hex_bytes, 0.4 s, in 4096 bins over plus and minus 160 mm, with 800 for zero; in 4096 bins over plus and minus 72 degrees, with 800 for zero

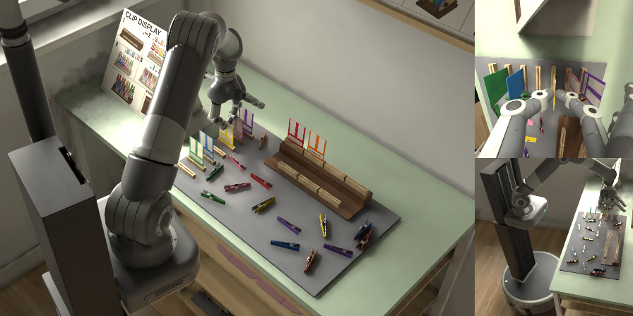R -36 1250 1457, 0 100 0, 72 0 70, 0, tips 0 -11 176, 30 124 157, 0 11 178, -30 124 157. Base. Camera 1361, 0 69 72, 100 0 0

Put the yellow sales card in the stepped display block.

8088047A0800800800FFC80083E7DF8007A984C8007837CA80079D857800800800
